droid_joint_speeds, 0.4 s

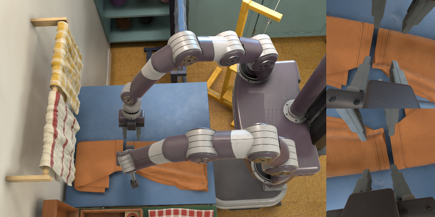R joints -14 56 -4 90 37 32 -107, 547 3 910, 12 35 -93, 99 -1 12, 41. L joints -3 31 51 50 30 44 -111, 555 89 909, 11 -36 -93, -99 1 -12, 40. Torso joints 727. Base. Camera 384 487 2246, 2 -40 -91, -100 5 -5

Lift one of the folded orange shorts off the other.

[0.02, 0.27, 0.00, -0.26, -0.18, 0.16, 0.20, 0.57, -0.07, 0.43, -0.17, -0.21, -0.13, 0.08, 0.18, 0.58, 0.000, 0.000, 0.000, 0.000]
